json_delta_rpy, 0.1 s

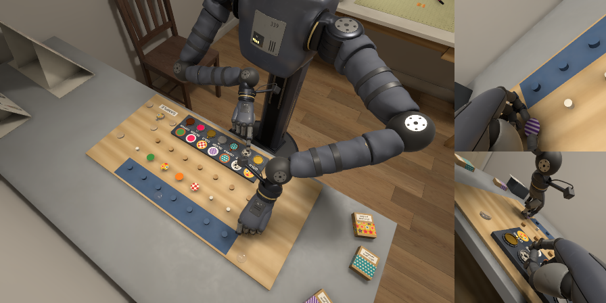R 342 116 850, 29 19 -94, 78 52 34, 0, tips 33 78 94, 29 110 122, 5 41 64, -10 37 58, -22 37 55. L 576 321 835, 0 0 -100, -99 -13 0, 11, tips 17 -28 106, 17 -65 108, 6 -44 74, -10 -40 66, -21 -39 59. Base. Camera 785 420 1582, -41 -36 -84, -67 74 1

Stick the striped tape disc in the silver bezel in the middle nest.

{"right": {"position": {"x": 0.3, "y": -1.4, "z": 0.5}, "rotation": {"roll": 0.0, "pitch": 0.0, "yaw": 0.3}}, "left": {"grip": 0.11, "thumb": {"thumb_x": -0.2, "thumb_y": -0.9, "thumb_z": 0.1}, "little": {"little_x": -0.3, "little_y": -0.5, "little_z": -0.9}}}
